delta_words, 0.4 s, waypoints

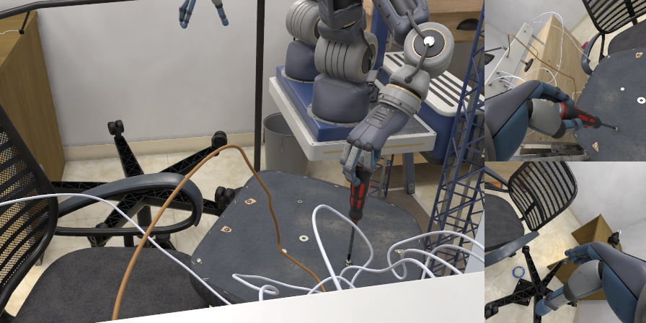R -89 337 1220, 0 100 0, -98 0 -18, 81, tips 13 -10 103, 18 89 104, 3 90 105, -11 90 102. L 192 434 689, -3 100 -4, 77 5 63, 21, tips 12 -20 104, 20 -52 105, 5 -55 105, -8 -36 47. Camera 1289, 0 51 86, 100 -1 0

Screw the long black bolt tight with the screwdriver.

R right 0 tipaway 0 L right 1 down 2 near 1 ccw 17 close 15t500479493i499505498m499514494
